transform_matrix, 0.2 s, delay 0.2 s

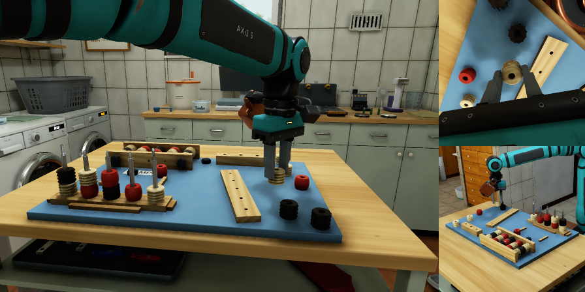R 524 -308 975, 0 0 -100, -67 74 0, 35. Camera -37 -218 1180, 96 6 -26, 6 -100 0
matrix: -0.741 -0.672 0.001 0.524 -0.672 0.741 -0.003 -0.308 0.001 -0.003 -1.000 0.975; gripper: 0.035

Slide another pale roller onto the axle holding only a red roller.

matrix: -0.741 -0.671 0.001 0.513 -0.671 0.741 0.003 -0.200 -0.002 0.001 -1.000 1.019; gripper: 0.025
